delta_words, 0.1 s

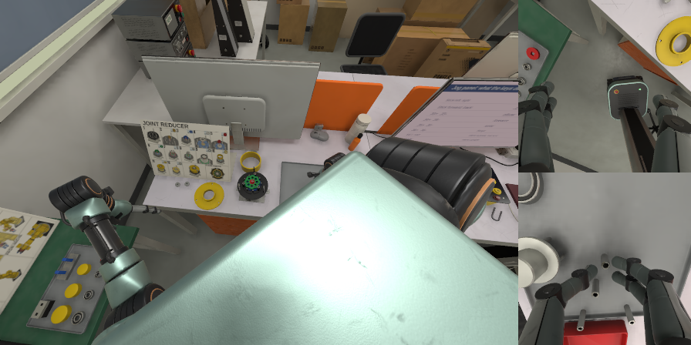R 293 839 396, -2 100 6, 7 -6 100, 18, tips 0 -18 146, 12 17 146, -12 17 147. L -431 643 171, 0 100 0, 88 0 47, 126, tips 0 75 145, 12 -74 147, -12 -74 147. Base. Camera 886, 0 87 49, 100 0 0

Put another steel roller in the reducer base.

R down 4 tipaway 0 close 1t500500499i500500500m500500500 L right 0 tipaway 0 B500500500
